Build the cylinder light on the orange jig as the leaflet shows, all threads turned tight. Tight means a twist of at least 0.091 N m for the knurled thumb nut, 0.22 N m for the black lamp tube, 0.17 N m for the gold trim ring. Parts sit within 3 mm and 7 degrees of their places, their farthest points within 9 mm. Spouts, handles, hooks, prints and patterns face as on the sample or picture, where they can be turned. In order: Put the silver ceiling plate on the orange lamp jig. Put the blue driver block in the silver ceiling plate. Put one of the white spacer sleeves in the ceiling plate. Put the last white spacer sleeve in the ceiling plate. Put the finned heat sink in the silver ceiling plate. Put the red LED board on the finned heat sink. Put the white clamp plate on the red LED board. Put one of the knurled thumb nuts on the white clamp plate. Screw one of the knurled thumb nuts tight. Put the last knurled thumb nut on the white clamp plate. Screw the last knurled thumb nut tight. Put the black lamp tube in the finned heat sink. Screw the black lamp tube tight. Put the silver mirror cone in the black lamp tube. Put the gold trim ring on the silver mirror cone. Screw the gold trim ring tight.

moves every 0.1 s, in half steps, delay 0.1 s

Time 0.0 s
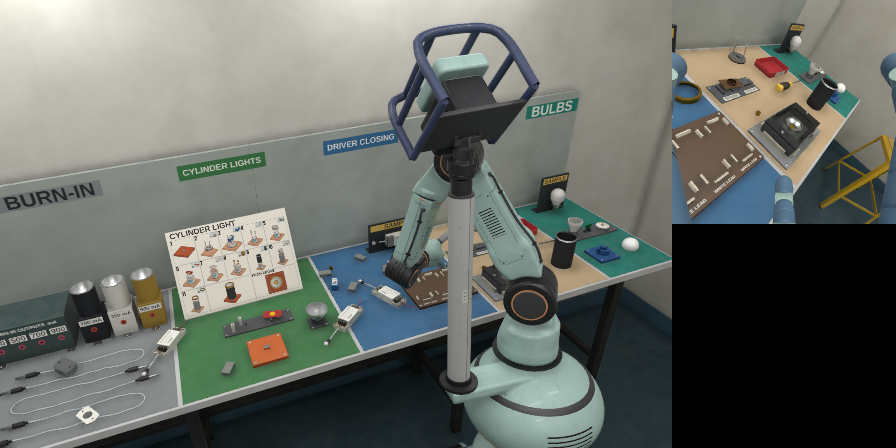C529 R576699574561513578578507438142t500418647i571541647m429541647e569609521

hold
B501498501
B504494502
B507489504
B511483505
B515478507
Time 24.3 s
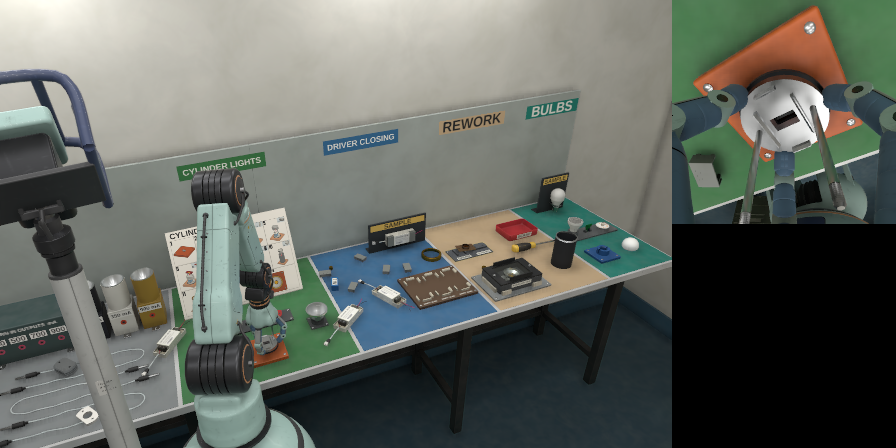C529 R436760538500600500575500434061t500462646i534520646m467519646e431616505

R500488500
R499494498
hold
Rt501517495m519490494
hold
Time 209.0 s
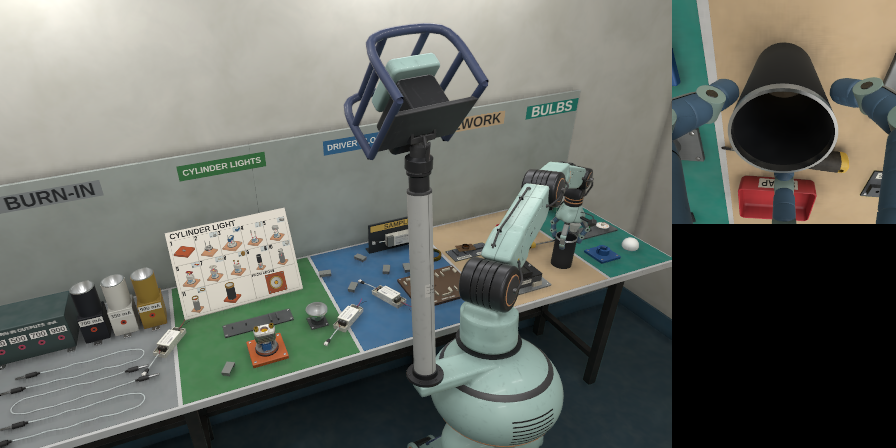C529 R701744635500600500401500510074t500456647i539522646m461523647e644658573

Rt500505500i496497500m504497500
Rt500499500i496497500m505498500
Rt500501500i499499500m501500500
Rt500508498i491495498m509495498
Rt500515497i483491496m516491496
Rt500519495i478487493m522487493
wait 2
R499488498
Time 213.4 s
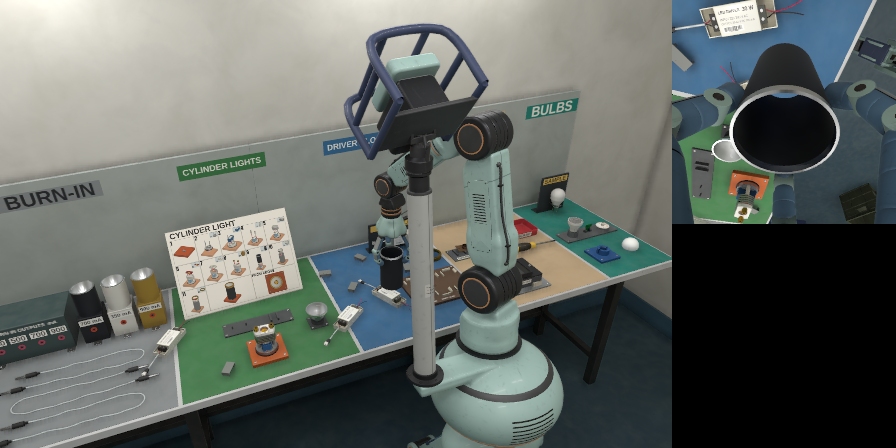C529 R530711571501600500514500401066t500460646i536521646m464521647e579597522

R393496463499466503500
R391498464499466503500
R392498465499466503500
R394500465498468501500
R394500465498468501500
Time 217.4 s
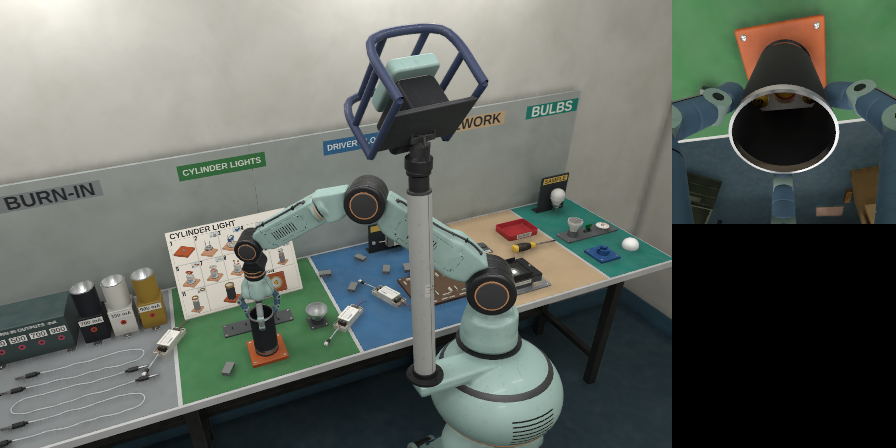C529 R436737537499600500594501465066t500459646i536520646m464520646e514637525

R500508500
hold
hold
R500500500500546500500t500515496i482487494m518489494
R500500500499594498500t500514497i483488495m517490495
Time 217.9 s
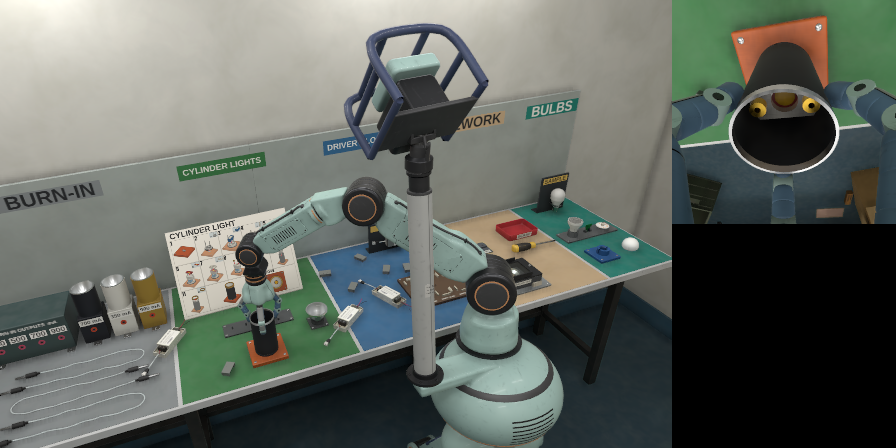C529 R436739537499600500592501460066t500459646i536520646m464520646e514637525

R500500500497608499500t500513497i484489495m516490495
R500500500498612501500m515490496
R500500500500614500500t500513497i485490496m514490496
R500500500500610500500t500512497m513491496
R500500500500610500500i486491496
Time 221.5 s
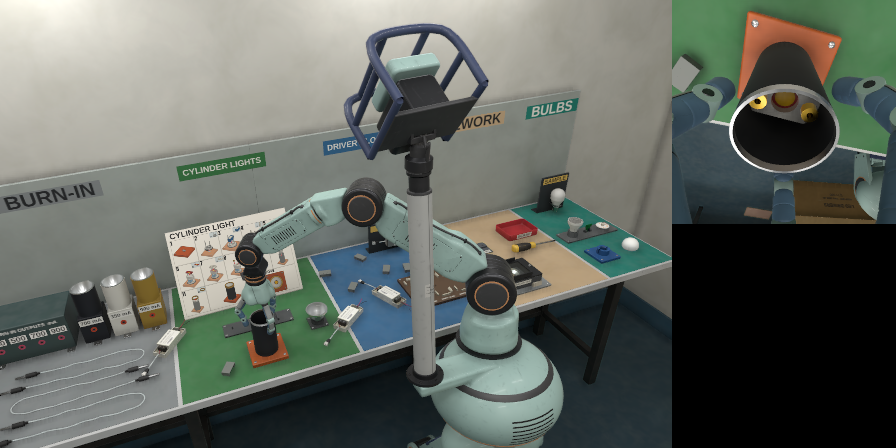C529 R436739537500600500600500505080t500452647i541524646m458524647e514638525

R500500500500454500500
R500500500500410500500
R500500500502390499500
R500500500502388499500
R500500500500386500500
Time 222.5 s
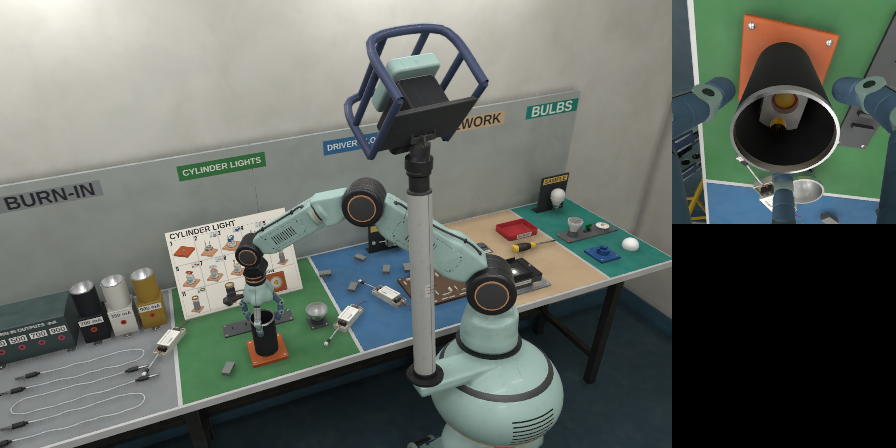C529 R436739537500600500480500598080t500452647i541524646m458524647e513638525

R500500500500386500500
R500500500500386500500
R500502500500388500500
R501500502502388499500
R501500502502388499500
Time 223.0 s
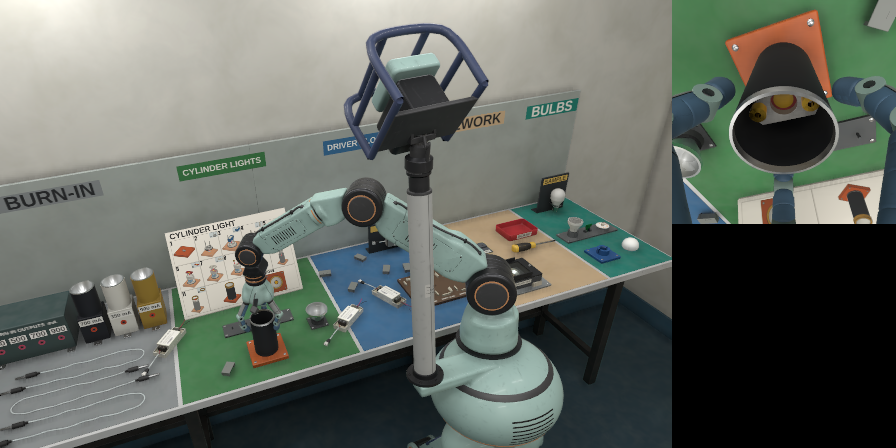C529 R436739537500600500404500529080t500452647i541524646m458524647e514638525

R500500500500386500500
R499500498500388500500
R500500500500386500500t500506500i495497500m505497500
R500500500502386499500t500512500i490494500m511494500
R500500500502394499500t500502500i497499500m503499500
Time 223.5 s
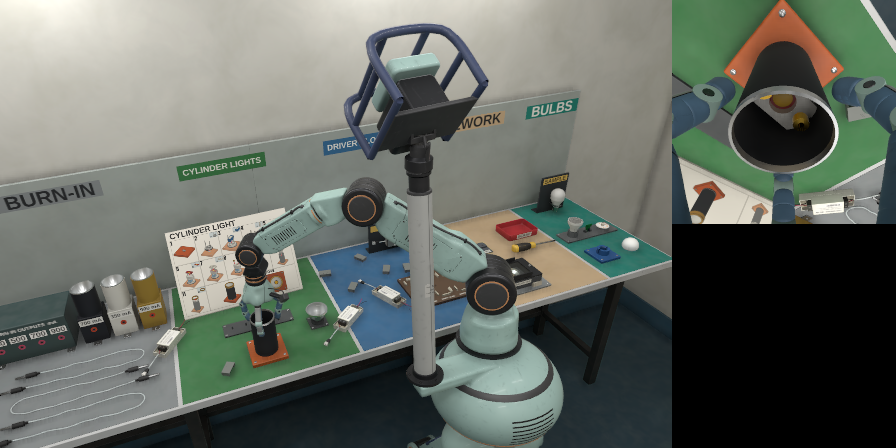C529 R436739537499600500429499429076t500454647i540523646m460523647e514637525

R500500500500436500500t500505499i493496499m507496499
R500500500500476500500t500509498i488493497m512494497
Rt500512497i486491496m515492496
Rt500511498
R500500500500508500500t500510498i487492497
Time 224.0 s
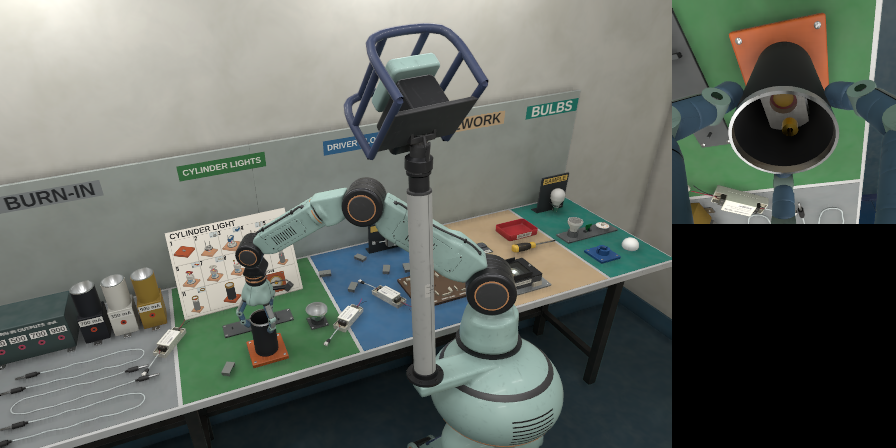C529 R436739537500600500462500408067t500459646i536521646m464520646e514637525

R500500500500546500500i488492497m513493497
R500500500500588500500t500509498i488493497m512493497
R500500500498606501500
R500500500498612501500m511493497
R500500500500610500500i488494498
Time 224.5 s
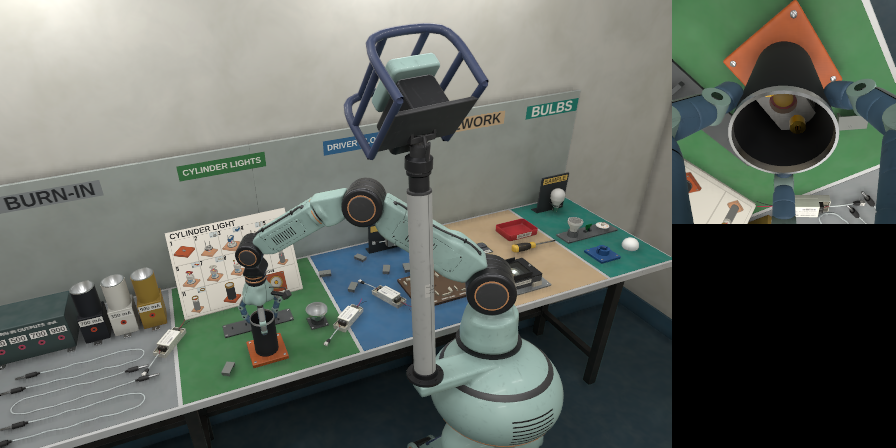C529 R436739537500600500408500460067t500458646i536520646m464520646e514638525

R500500500500608500500
R500500500500608500500
R500500500498610501500
R500500500499612503500
R500500500500610500500
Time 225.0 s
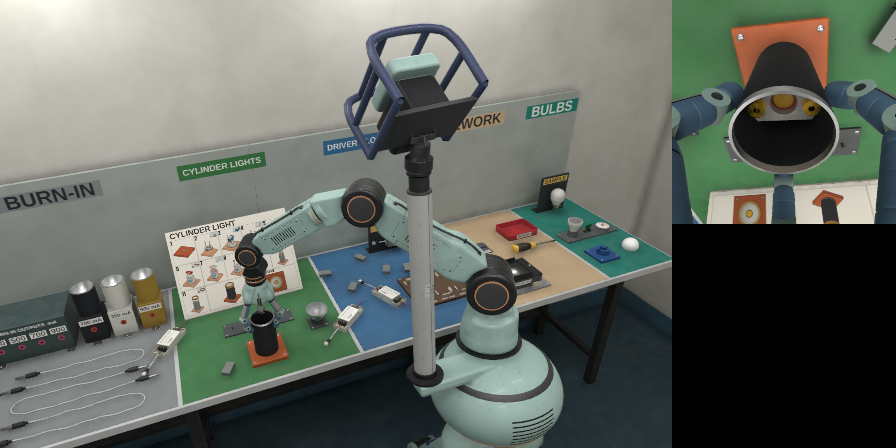C529 R436740537500600499413500550067t500459646i536520646m464520646e514638525

R500500500500610500500
R500500500500610500500
R500500500500612500500
R500500500500610500500
R500500500501610502500
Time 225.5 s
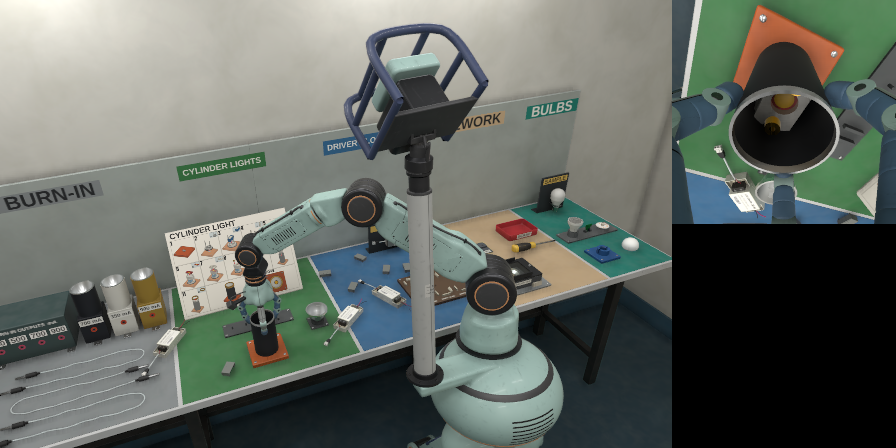C529 R436740537500600500499500600067t500459646i536520646m464521646e513638525

R500500500501610502500
R500500500500610500500
R500500500500610500500
R500500500500600500500
R500500500500588500500t500508499m509491498
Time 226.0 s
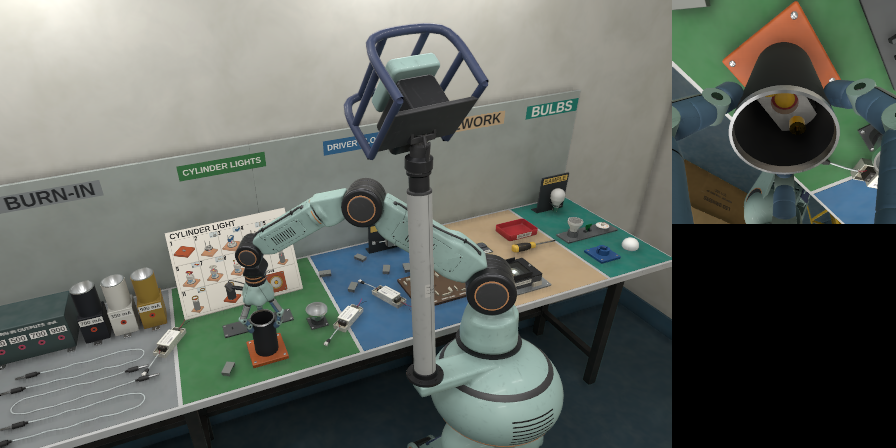C529 R436740537500600500585500553067t500459646i537519646m465522646e513638525

R500500500500572500500
R500500500500560500500i485499497m507487498
R500500500500536500500
Ri485501497m507486497
hold
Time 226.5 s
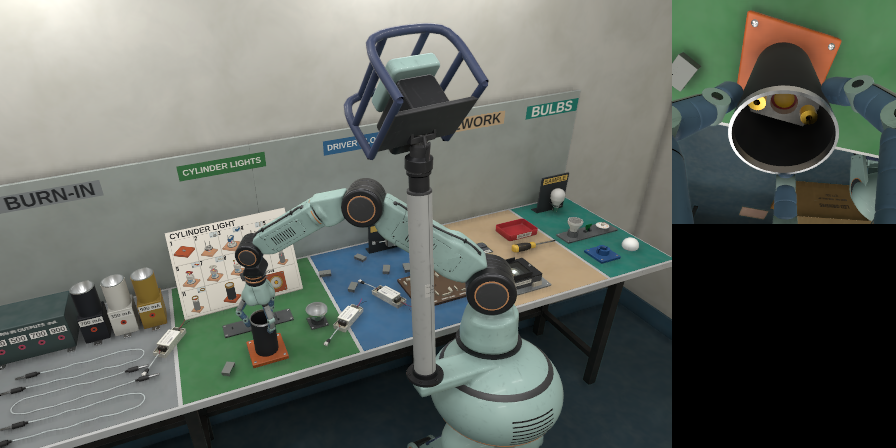C529 R436740537500600500600500505067t500458646i537517646m465522646e513638525

hold
Rt500504499i493500499m504494499
Rt500501500i500499500m501501500
Rt500498500i502500500m499502500
Rt500496500i504501500m497503500
Rt500491500i507505500m493504500
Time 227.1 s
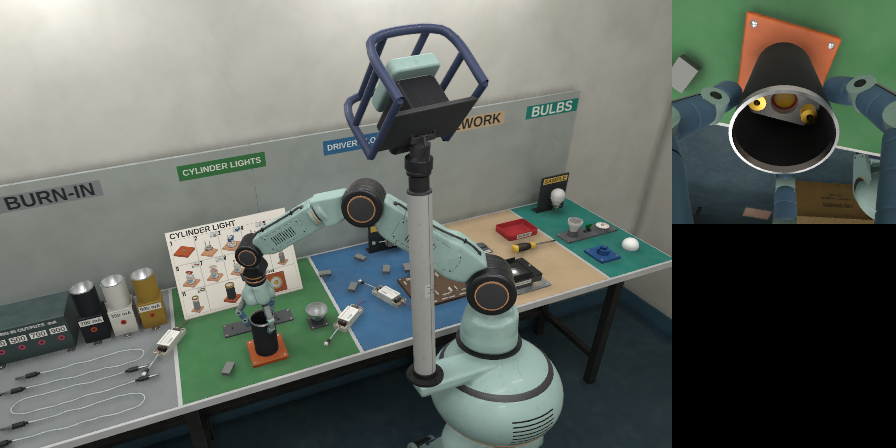C529 R436740537500600500600500505071t500456647i539518646m463523646e513638525

Rt500493500i506507500m493503500
Ri503506500m495501500
hold
hold
hold
R500478500
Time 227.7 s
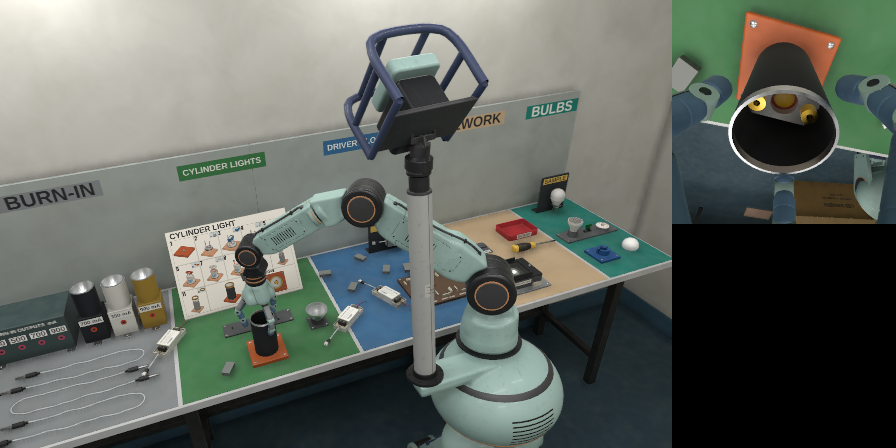C529 R436740537500600500600500504085t500449647i544525646m457525646e513638525

R501454502
R506438515
R515436533t500499500i501501500m498501500
R532458558500502500500
R548486576
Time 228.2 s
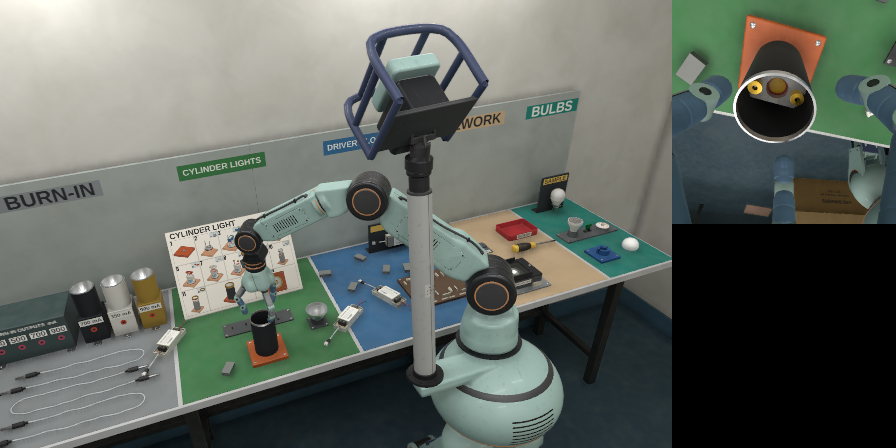C529 R440726544500600500600500504087t500449647i544525646m456526646e519631528

R562508581500502500500t500499500
R570520574500502500500
R573528564
R574536556502502499500
R573546546
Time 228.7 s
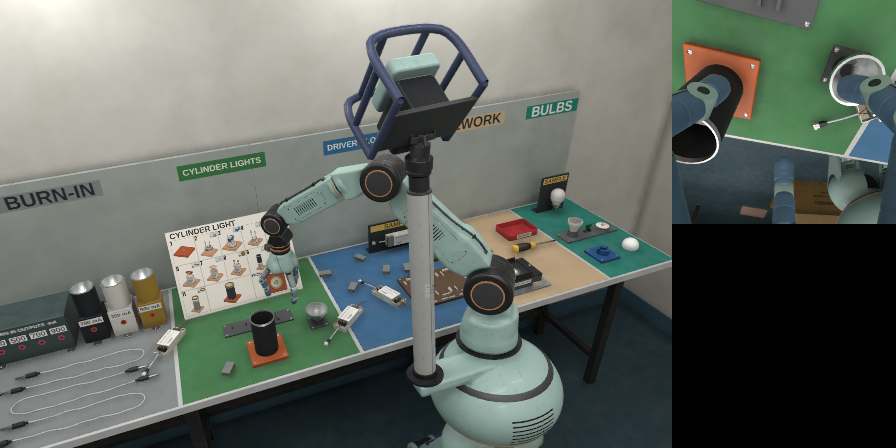C529 R456731562499600500600501503088t500448647i545526646m455526646e529625537

R573552537499502498500
R563554526
R549554517502502499500
R530544507502502499500
R517534502
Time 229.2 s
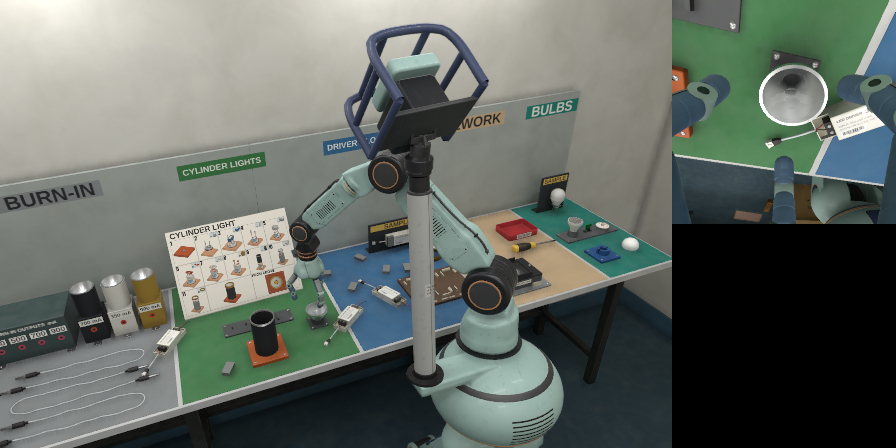C529 R473745570500600500600500501088t500448647i545526646m455526646e533625542

R507520501
hold
hold
hold
R499508494
R497518490
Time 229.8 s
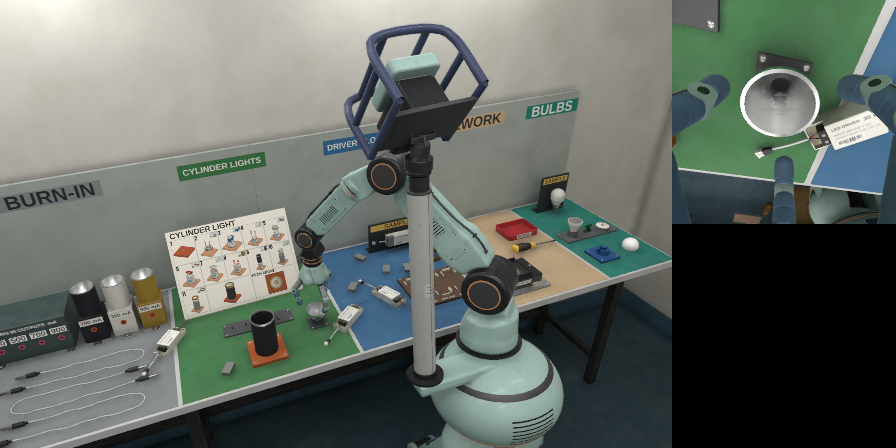C529 R474749570500600500600500500088t500448647i545526646m455526646e532626543

R498524492
R499526498
R500524500
R500518500
R500510500
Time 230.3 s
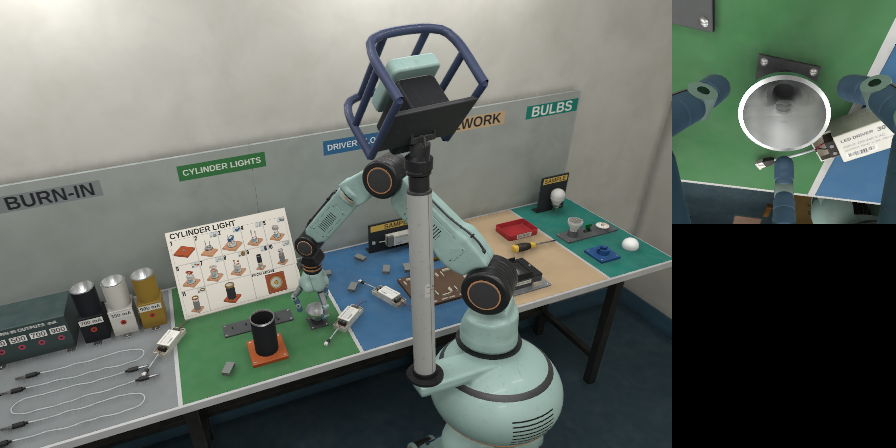C529 R474755569500600500600500500088t500448647i545526646m455526646e529629544

hold
R500500500
Rt500505500i495497500m504497500
hold
Rt500505500m504497500
Rt500505500i496498500m505498500
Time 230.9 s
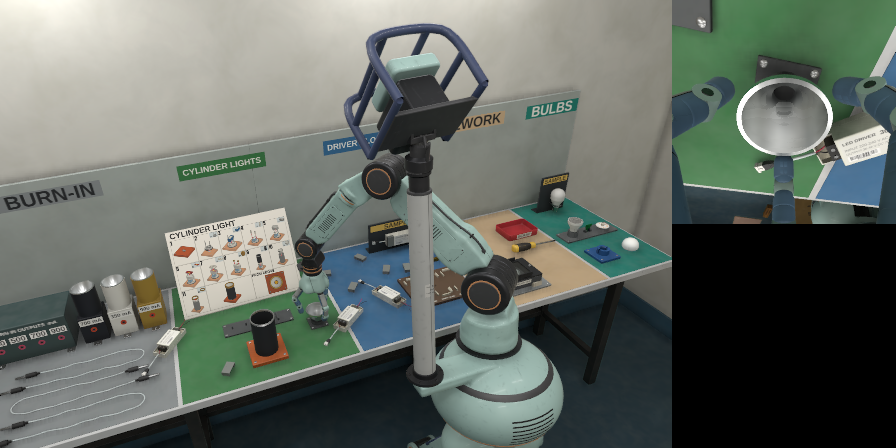C529 R474756569500600500600500500079t500453647i540523646m458524646e529629544

Rt500505500i496498500m504498500
Rt500505500i496498500m504498500
Rt500505500i496498500m504498500
Rt500505500i496498500m504498500
Rt500500499i500499500m501500500
Rt500503499i496497499m504497499
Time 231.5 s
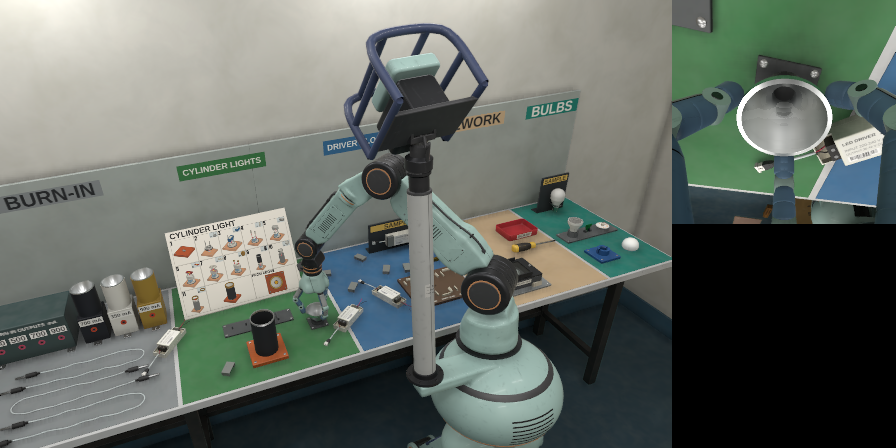C529 R474756569500600500600500500068t500459647i536521647m463522647e529629544

Rt500506498i491494498m509494498
Rt500510498i488493497m512493497
hold
Rt500509499
Rm510494498
hold
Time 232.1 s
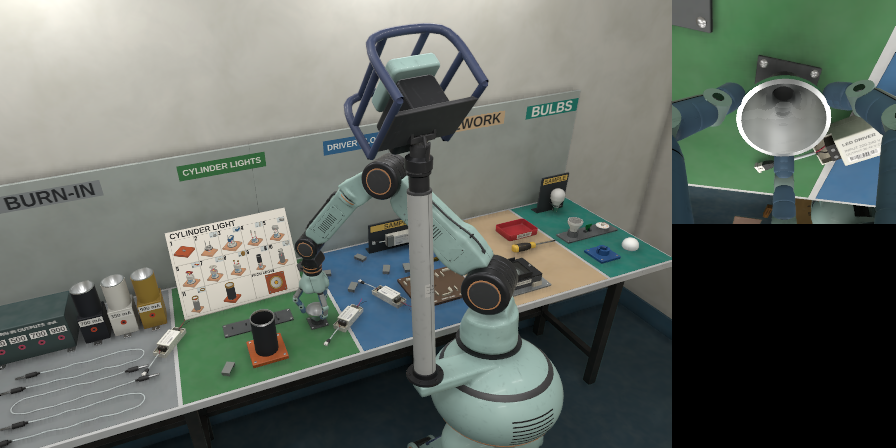C529 R474756569500600500600500500065t500460646i535520646m465521646e529629544

hold
R500490500
R500476500
R500462500
R499452498
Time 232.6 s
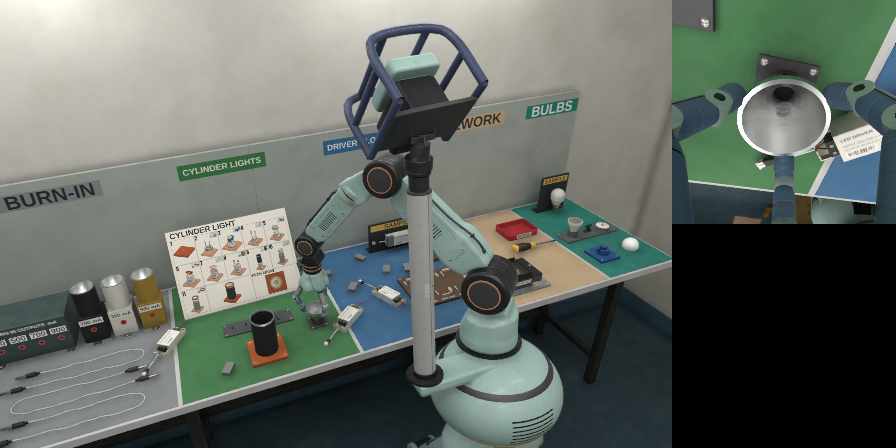C529 R474752569500600500600500500065t500460646i535520646m465521646e531627543

R491438491500498500500
R481426485500494500500
R469420475500492500500
R458418467500490500500
R449420459500488500500
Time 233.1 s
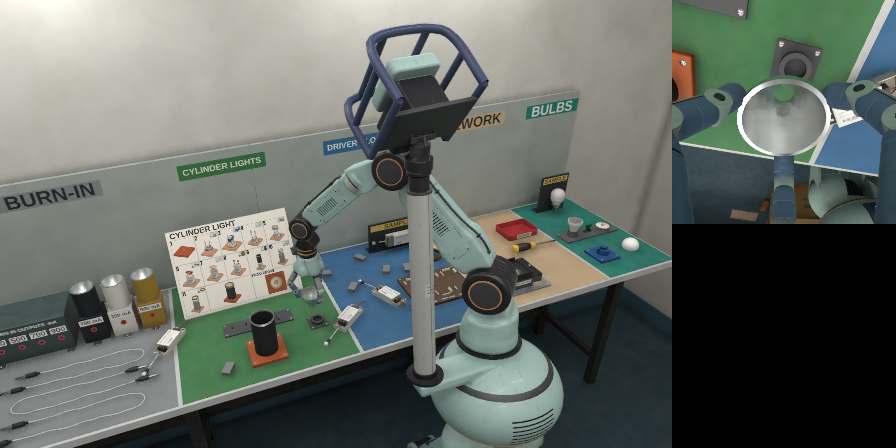C529 R467731563500600501600500506065t500460646i535520646m465521646e535619536

R444428452497486499500
R437436447497486499500
R430450444500488500500
R423466438500488500500
R422480436500486500500
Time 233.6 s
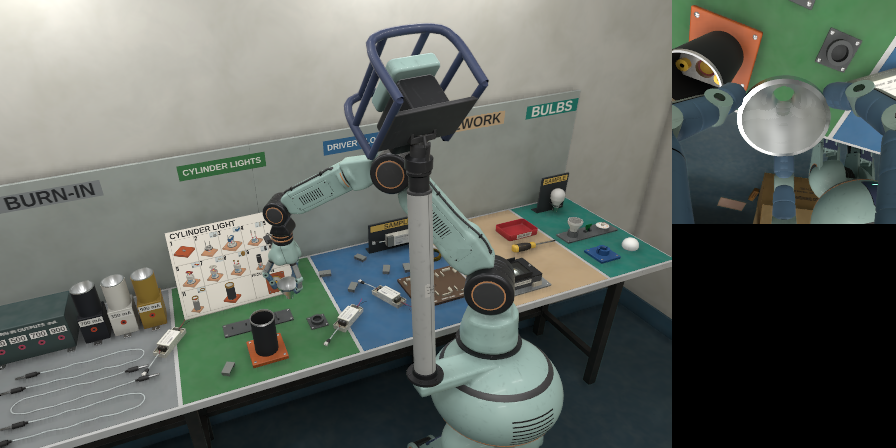C529 R452716550500600500598500517065t500460646i535520646m465521646e529621529

R430500442498488501500
R442518453499492503500
R462526470501494502500
R477528482500494500500
R492520493
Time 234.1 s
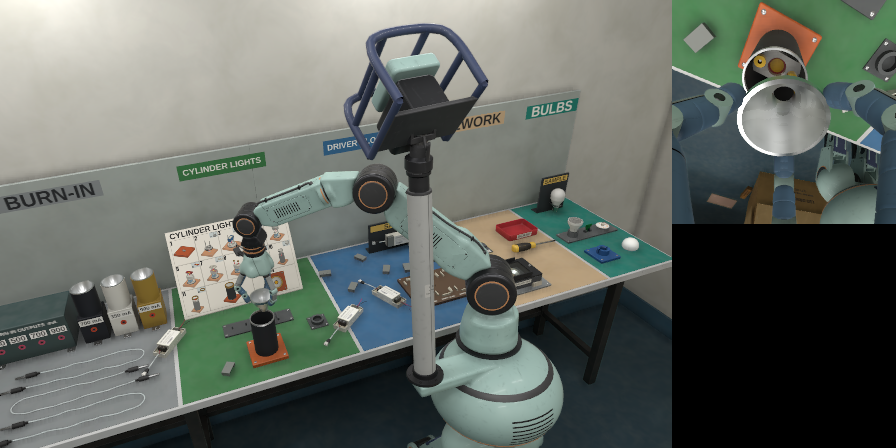C529 R437718538500600500596500526065t500460646i535520646m465521646e519630524

R497506499
hold
hold
R500510500505500502500
R498520501510500502500
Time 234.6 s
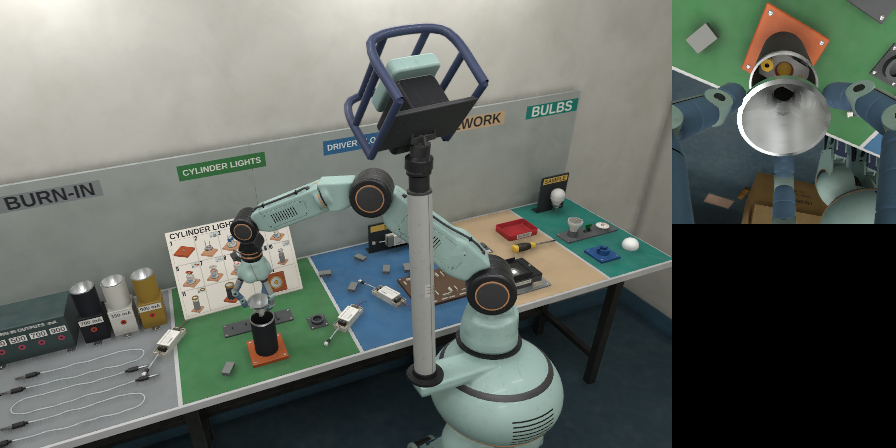C529 R436720537500600500596500527065t500460646i535520646m465521646e518631524

R497526499507500501500
R500532500504500498500
R500536500i489495498
R500536500
R500532500
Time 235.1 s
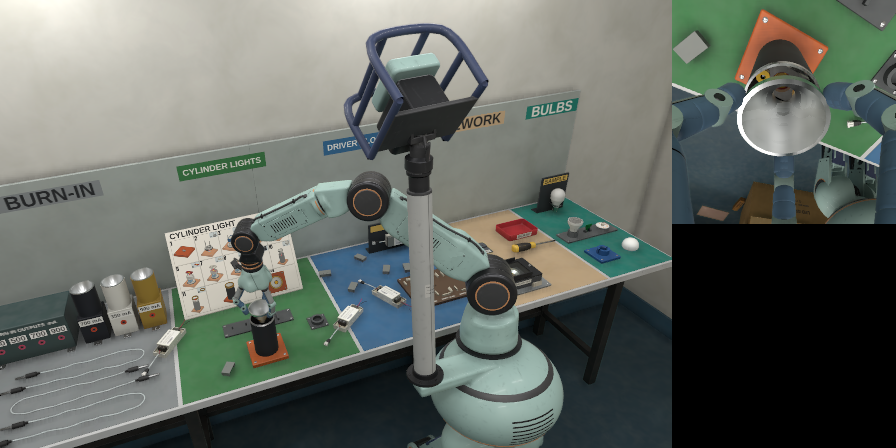C529 R436728537500600505596498527065t500460646i535520646m464520646e516634523

R500522500
R500512500
Rt500506499i492495499m508495499
Rt500502500i497498500m503498500
Rt500499500i501500500m499501500
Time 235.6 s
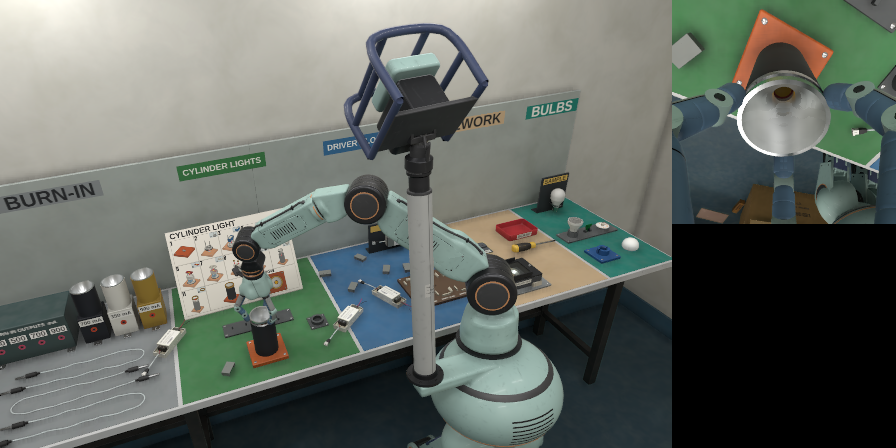C529 R436732537500600505596499527065t500460646i535521646m464520646e515635523

Rt500497500i503502500m497502500
Rt500495500i504503500m496502500
Rt500489500i509505500m491505500
Rt500491500i507503500m494504500
Rt500495500
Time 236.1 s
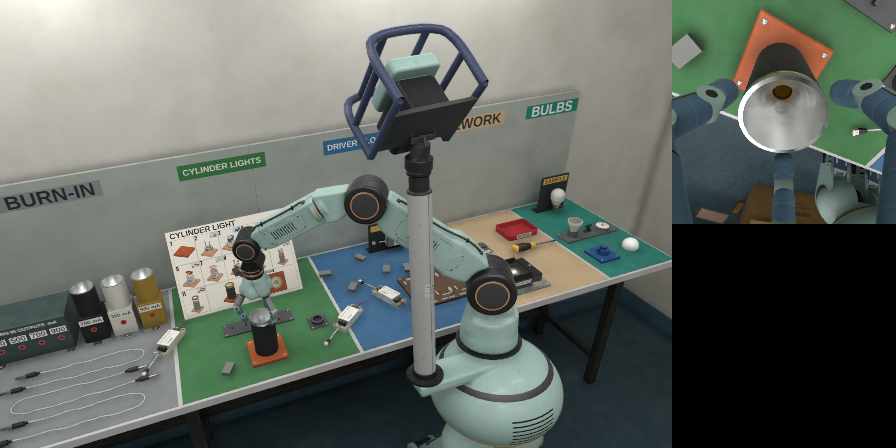C529 R436732537500600505596499527084t500450647i542525647m456525646e515635524

hold
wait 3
R507480505
R519460515500498500500t500496500i504502500m497502500
R542458534500492500500
R568470553499484498500
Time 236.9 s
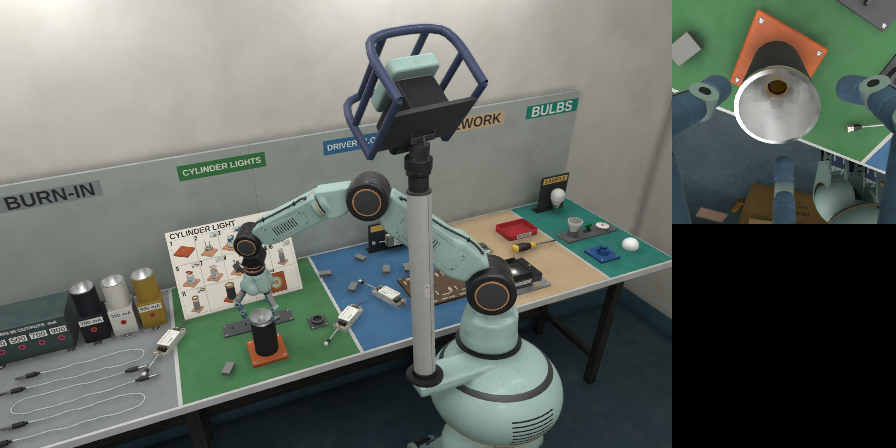C529 R440726541500600505595499530091t500446647i546526647m454527646e520629525

R580480564499474498500
R585488569499466498500
R587494568498458496500
R588496570500452496500
R585498569501452497500
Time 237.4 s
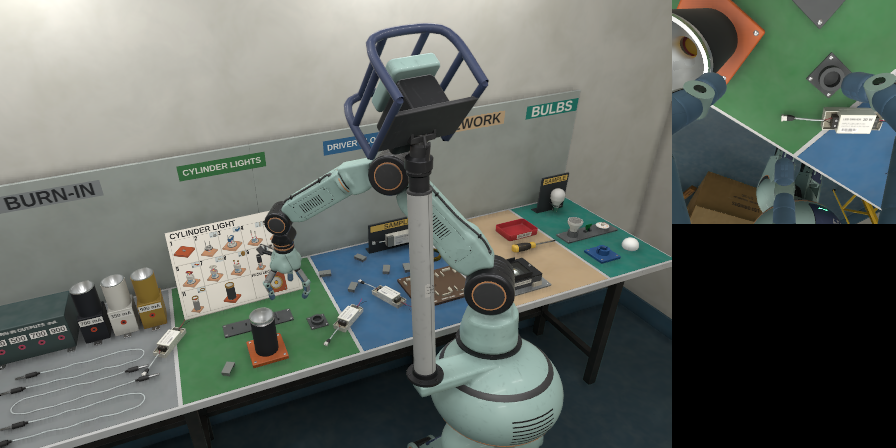C529 R461723557500600504583498556093t500445647i547527646m453527646e536617533

R588502570501452497500
R588504570500452496500
R585504569500450496500
R584506567498450496500
R585508569498452496500
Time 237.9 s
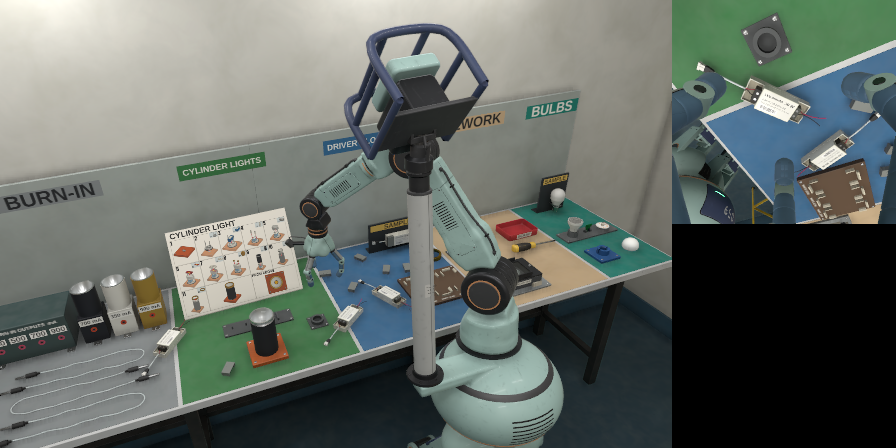C529 R484724577499600503548497587093t500445647i547527646m453528646e549612539

R585508569501452497500
R585510569501450497500
R584512567501450497500
R585514569499450498500
R585514569499452498500
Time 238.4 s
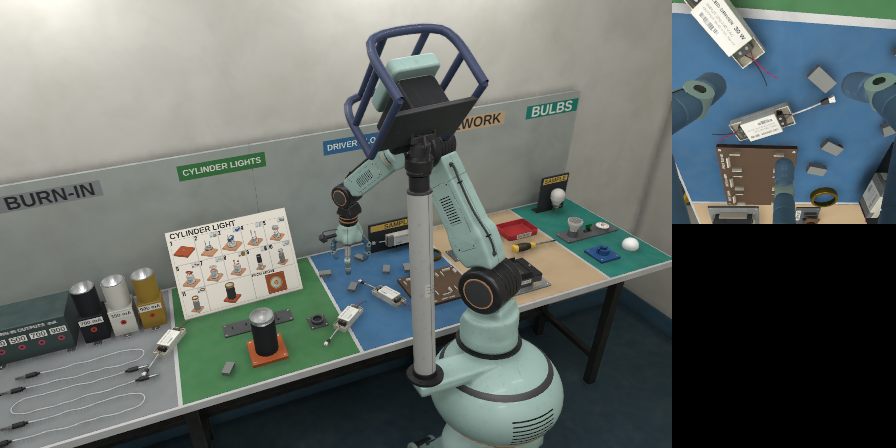C529 R508727596499600503504497600093t500445647i547527646m453528646e558611546

R587516568500452496500
R584518567501450497500
R583518570501450497500
R585520569501450497500
R587522568501450497500
